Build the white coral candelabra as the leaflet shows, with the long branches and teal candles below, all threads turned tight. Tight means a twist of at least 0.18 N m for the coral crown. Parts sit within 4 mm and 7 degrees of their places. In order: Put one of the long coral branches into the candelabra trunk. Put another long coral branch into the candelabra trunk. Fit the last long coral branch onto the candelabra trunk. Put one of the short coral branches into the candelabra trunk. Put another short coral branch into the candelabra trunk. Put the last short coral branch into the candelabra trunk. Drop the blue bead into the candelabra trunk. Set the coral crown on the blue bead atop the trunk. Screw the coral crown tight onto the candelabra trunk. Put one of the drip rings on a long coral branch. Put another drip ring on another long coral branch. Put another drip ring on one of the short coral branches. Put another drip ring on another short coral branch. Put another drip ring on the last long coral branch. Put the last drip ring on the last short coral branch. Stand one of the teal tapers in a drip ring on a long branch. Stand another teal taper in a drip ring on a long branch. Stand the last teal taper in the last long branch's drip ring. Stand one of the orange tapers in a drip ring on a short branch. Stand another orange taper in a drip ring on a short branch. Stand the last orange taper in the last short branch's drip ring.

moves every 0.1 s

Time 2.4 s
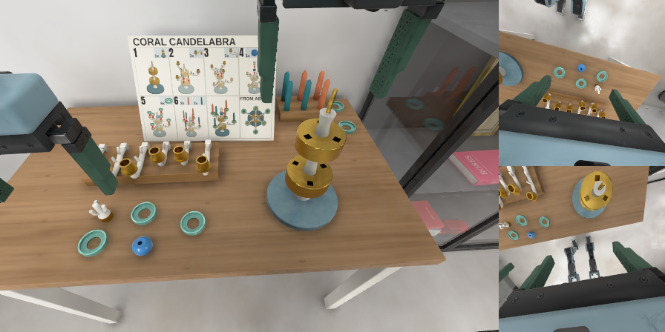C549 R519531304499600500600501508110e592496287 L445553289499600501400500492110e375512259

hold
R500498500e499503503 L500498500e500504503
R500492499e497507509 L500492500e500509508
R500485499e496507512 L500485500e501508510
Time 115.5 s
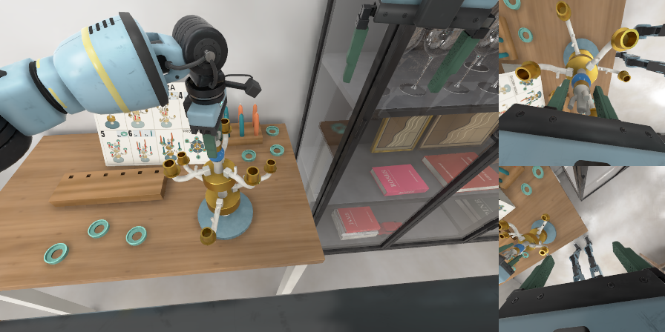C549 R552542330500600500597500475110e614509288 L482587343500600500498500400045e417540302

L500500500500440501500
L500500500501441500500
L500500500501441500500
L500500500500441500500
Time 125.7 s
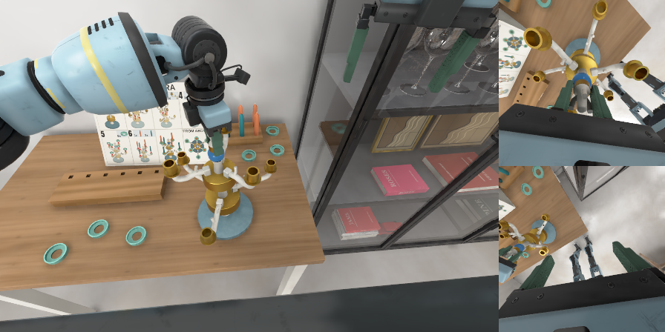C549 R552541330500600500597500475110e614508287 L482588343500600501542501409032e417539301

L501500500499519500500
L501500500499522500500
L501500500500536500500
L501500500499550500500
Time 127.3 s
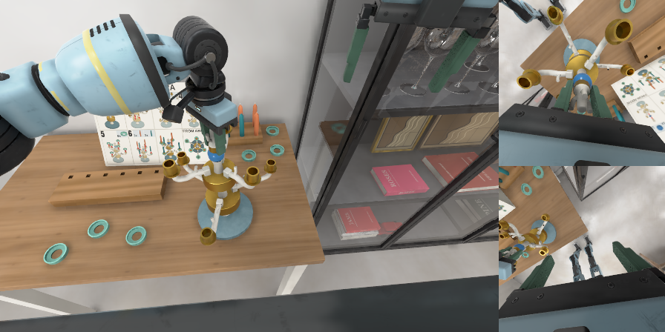C549 R552541329500600500597500475110e614508287 L482588343499600500433499575032e417541302

hold
hold
L500500500500500500513
hold
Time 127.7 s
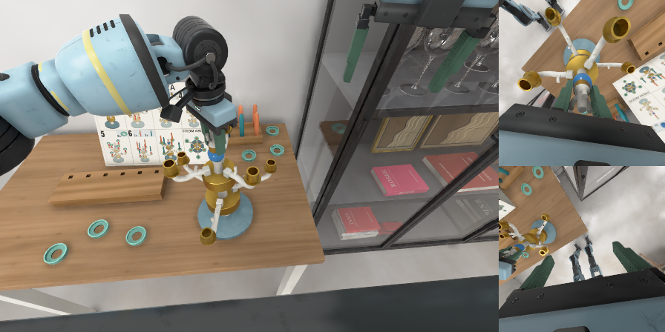C549 R552541329500600500597500475110e614508287 L482588343500600500435499576034e417541302

hold
hold
L500500500500496500500
L500500500500476500500
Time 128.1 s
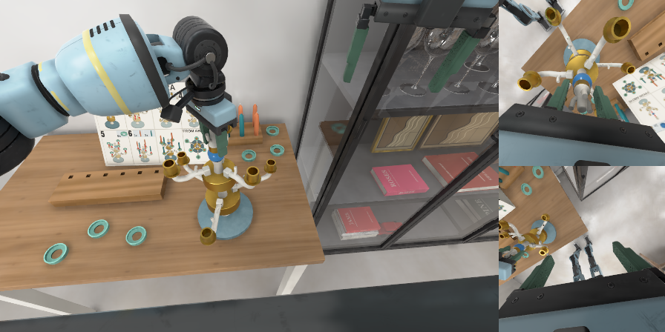C549 R552541329500600500597500475110e614508287 L482588343500600500433500575045e417541302

L500500500500454500500
L500500500500443500500
L500500500500441500500e500496500
L500500500500441500500
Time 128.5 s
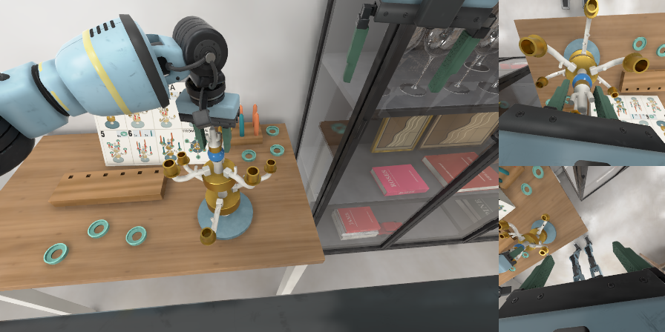C549 R552541329500600500597500475110e614508287 L482588343500600500400500509045e417540302

L500499500500440500500
L500500500500441500500
L500500500500441501500
L500500500500441501500
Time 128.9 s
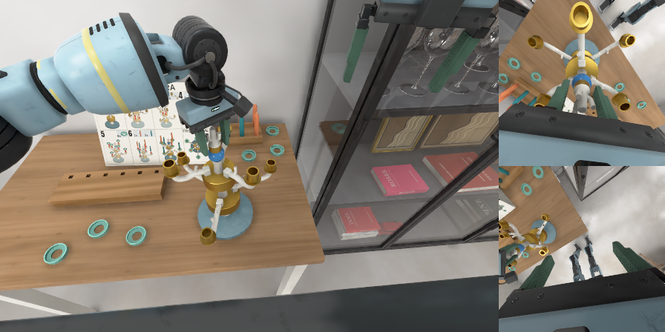C549 R552541330500600500597500475110e614508287 L482588343500600500430499429045e417540302

L500500500501441500500
L500500500501441500500
L500500500500441500500
L500500500500441500500
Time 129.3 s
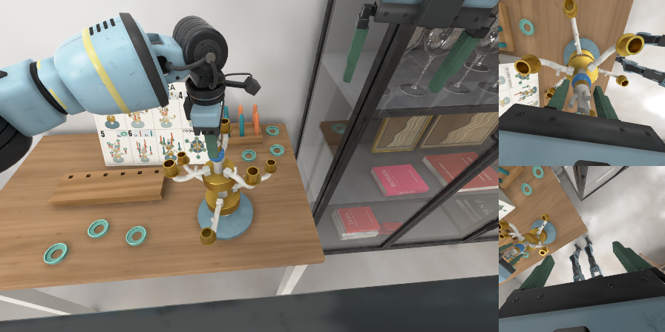C549 R552541330500600500597500475110e614508287 L482588343500600500509500400045e417540302

L500500500500441500500
L500500500500441500500
L500500500500441500500
L500500500500441501500
